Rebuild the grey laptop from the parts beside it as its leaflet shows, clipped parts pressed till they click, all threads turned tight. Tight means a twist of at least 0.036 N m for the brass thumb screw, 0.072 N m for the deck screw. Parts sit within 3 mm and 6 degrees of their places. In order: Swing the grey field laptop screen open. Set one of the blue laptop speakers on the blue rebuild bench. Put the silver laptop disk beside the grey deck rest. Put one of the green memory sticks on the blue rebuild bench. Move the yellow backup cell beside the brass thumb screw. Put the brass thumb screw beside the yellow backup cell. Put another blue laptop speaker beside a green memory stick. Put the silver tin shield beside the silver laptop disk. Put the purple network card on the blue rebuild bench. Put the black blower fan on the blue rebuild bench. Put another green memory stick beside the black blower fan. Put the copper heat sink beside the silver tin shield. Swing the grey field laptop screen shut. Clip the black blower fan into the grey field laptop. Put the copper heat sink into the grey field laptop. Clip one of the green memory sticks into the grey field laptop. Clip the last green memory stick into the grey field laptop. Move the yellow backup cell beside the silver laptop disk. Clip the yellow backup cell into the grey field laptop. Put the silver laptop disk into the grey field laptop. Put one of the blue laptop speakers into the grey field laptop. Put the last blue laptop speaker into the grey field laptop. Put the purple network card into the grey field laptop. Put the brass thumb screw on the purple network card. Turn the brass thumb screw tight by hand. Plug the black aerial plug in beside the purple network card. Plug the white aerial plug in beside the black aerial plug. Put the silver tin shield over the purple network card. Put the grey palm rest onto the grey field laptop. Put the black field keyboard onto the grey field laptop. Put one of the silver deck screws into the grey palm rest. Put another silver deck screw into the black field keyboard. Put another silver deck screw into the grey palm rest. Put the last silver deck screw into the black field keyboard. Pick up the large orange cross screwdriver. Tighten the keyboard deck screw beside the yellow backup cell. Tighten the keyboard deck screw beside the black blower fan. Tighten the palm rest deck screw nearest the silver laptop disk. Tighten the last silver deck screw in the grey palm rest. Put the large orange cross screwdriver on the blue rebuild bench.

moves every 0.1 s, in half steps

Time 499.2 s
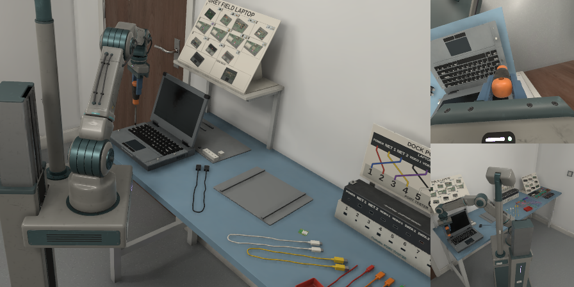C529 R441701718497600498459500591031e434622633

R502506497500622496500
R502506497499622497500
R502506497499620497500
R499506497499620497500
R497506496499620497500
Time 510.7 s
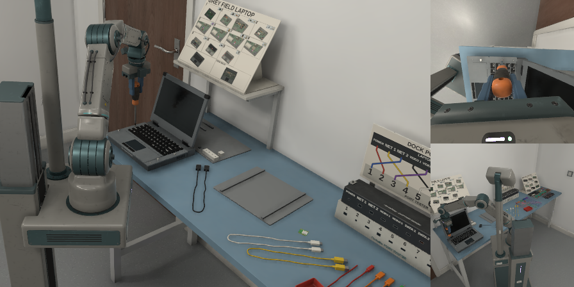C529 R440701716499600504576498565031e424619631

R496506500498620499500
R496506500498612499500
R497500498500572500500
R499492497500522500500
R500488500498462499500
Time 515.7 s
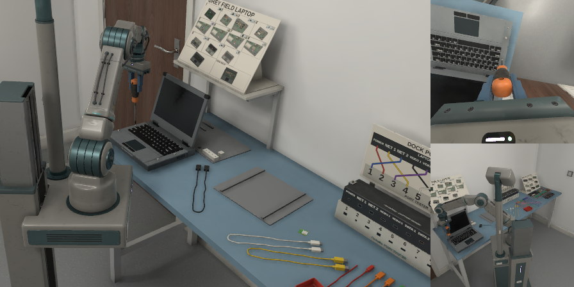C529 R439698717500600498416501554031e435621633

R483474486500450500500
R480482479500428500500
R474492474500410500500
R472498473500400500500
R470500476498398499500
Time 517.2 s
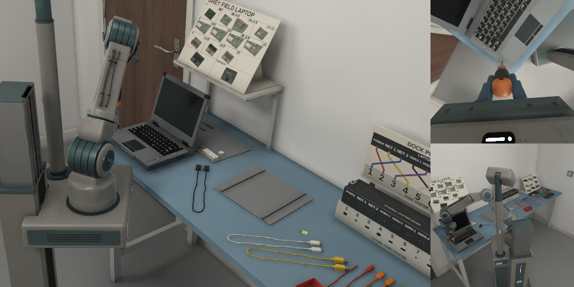C529 R423698703505600499487500401031e440613622

hold
R500498500
hold
R502500501
R498504503499498497500
R499506506
R500506504
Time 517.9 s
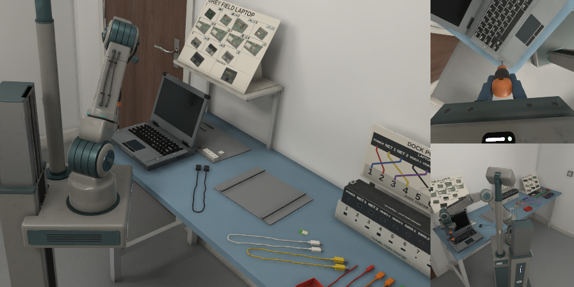C529 R423699704506600499487500401031e439614623

R502506501
R500506500
R500506500
R500506500
R500506500
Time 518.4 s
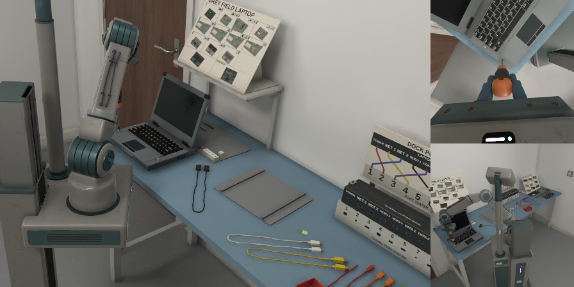C529 R423701705506600499487499401031e440614624

R500508500
R500500500
hold
hold
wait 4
R500502500
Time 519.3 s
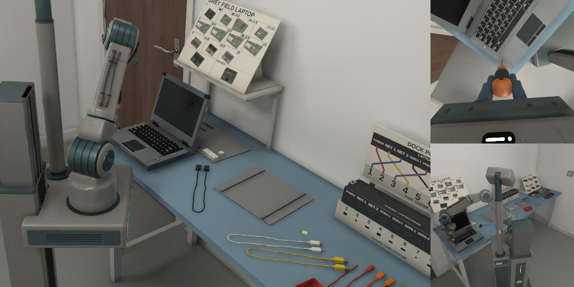C529 R423701705506600499487499401031e440615624

R501504503500508500500
R503504504500546500500
R501504503503584499500
R503504504503604499500
R504504505503608499500
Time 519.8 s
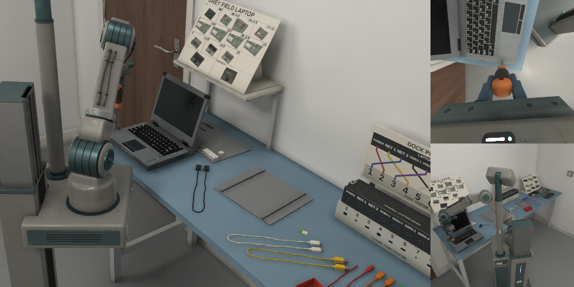C529 R423701705504600496433500426031e437615625

R505504503503610499500
R503506502504610497500
R504504500504610497500
R508504502503610499500
R509506500503610499500
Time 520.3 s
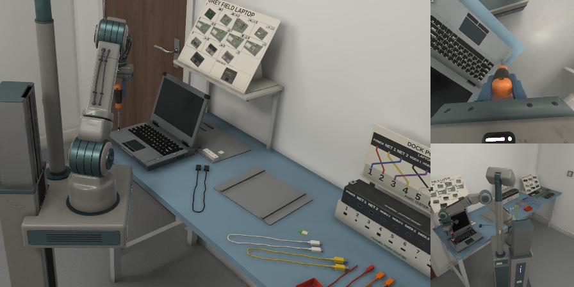C529 R425701705500600496401501517031e432614625

R504506500502610497500
R505506498502610497500
R504506497502608497500
R504506497502608497500
R503506495502610497500
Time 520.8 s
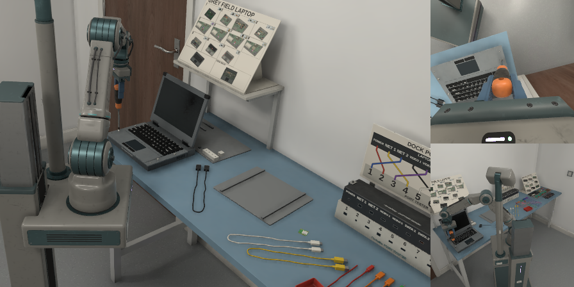C529 R425701704498600499461500592031e427612623

R503506495502610497500
R505506496501610498500
R501506498499610497500e465498496
R499504497499602497500
R497498496500566496500
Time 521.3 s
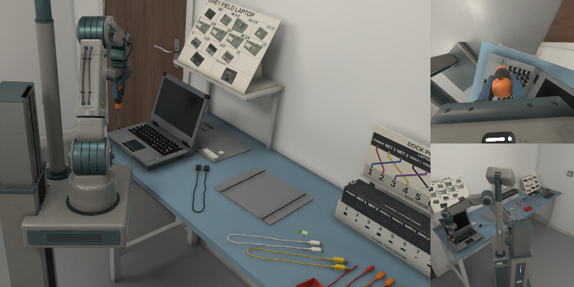C529 R425701704499600502551498586031e420610620

R501492498499518497500
R504486500498456499500
R505486503498408499500
R500492504498386499500
R499498506497384501500
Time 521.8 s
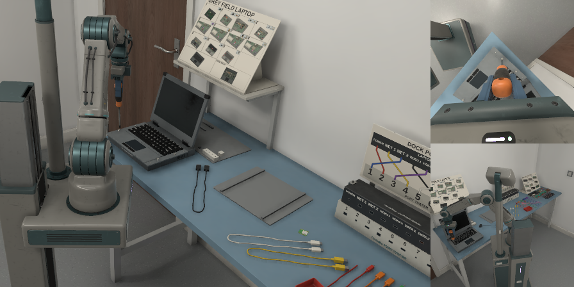C529 R425699704500600500492500600031e423610621

R500500504497382501500
R501500503499382502500
R499498502499382502500
R498498503497382501500
R496500503498382499500
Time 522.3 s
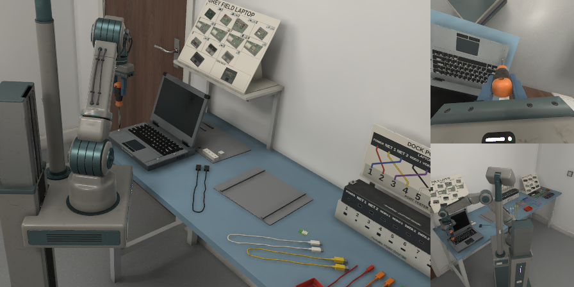C529 R425699705501600496408502539031e430613624

R494500503498382499500
R496498500499382502500e512504502
R497498498499384502500
R495500497498384499500
R495500497498382499500
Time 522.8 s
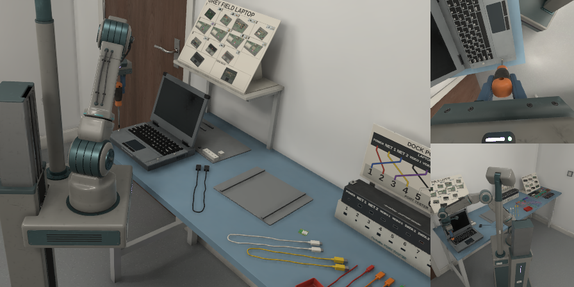C529 R423699705505600497423501437031e434614624

R497500498497382501500
R497500496497382501500
R498498492500382500500
R498498492500382500500
R500498496497382501500
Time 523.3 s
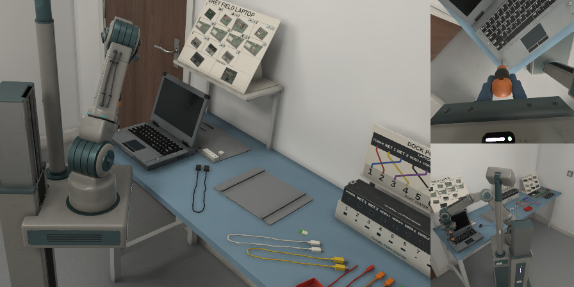C529 R423698704506600500521499402031e441614623

R503500495497382501500
R502500497497382501500
R505498496499390502500
R500500496500430500500
R501500498500474500500
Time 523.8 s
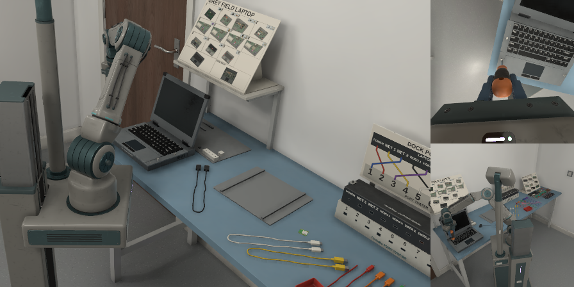C529 R423699703505600503587497452031e449615622

hold
hold
R499504502
R499510502
R499514502
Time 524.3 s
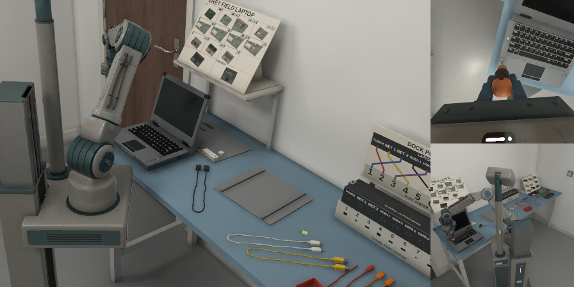C529 R423700704505600502587497452031e449616623

R500512500500508500500
R498506503500546500500
R497504505500586500500
R496504503503606499500
R498504503503612499500
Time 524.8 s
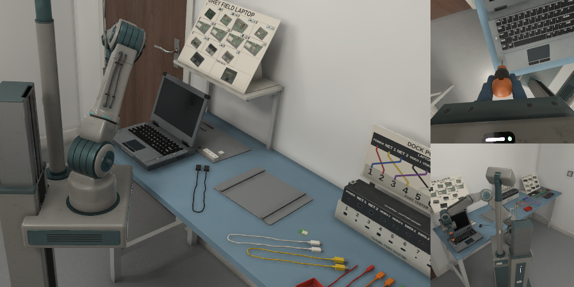C529 R423701704506600500543498410031e444615624

R499504502504612500500
R499504506503612499500
R501504507503612499500
R501504507503614499500
R504504505504614500500
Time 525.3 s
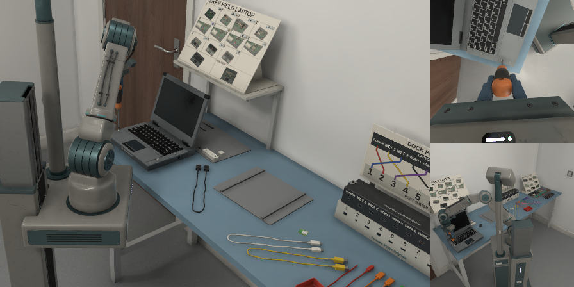C529 R423701705505600496444500417031e437615626

R503504504505612498500
R507504504504612500500
R506504506503612499500
R504504505504612497500
R502504501505612496500
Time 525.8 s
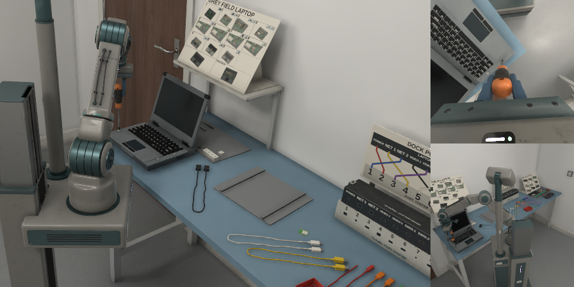C529 R424701706502600494400502504031e432615626

R507504499505614498500e472490489
R505504498505614498500
R504504500504612497500
R502504501502612497500
R504506497504614497500
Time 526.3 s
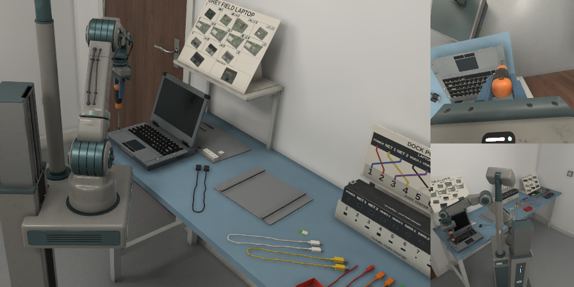C529 R425701705499600497452502588031e426613624

R502506497504614497500
R502506497504612497500
R500506496504612497500
R497506496504612497500
R498504499501606498500
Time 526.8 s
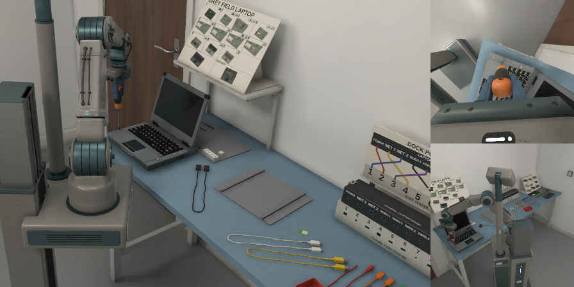C529 R425701704500600502550498587031e420611621

R502498501500568500500
R502492501500518500500
R500486500501456498500
R502486501501408498500
R503492502500386500500
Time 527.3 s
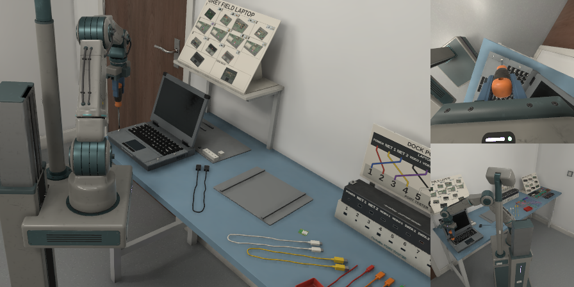C529 R425699704500600501527499596031e420610620

R503498504497384501500
R502500505497384501500
R499500506497382501500
R499498506497382501500e516508512
R498498503497382501500
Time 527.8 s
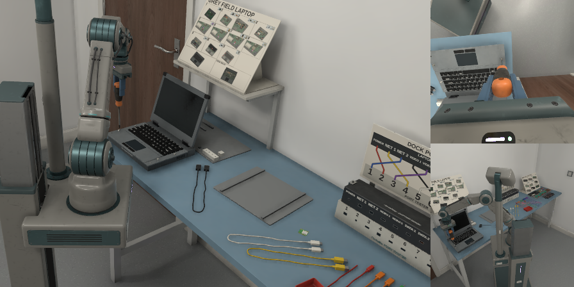C529 R425699706500600497427502569031e427612623

R496500500500382500500
R497500498500382500500
R496498500498382499500
R496498503497382501500
R497500501497382501500
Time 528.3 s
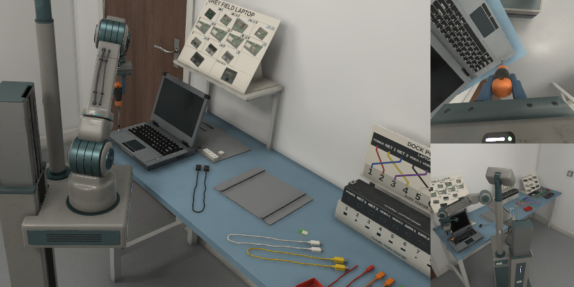C529 R424699706503600496406502467031e432614625

R497500498497382501500
R493500496498382499500
R497500494500382500500
R500498496499384502500
R499498497497384501500
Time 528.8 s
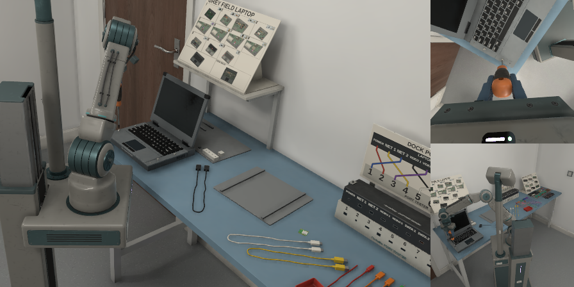C529 R423699705506600499485499401031e438614624

R497500494498382499500
R499500490500382500500e523498492
R504498493499382502500e525500493
R504498497497390501500e529504498
R498498499498430499500
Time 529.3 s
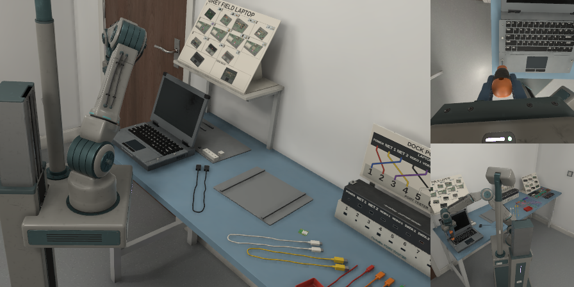C529 R423699704505600502577497436031e445614623

R499500497500474500500
hold
hold
R500504500
R498510499
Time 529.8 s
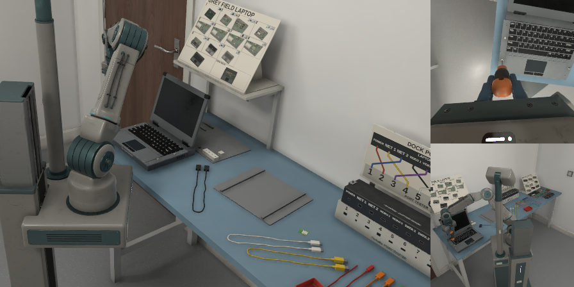C529 R423699704505600502580497440031e447615623

R501514498
R500512500500506500500
R499506502500546500500
R497504505500590500500
R496504503503610499500
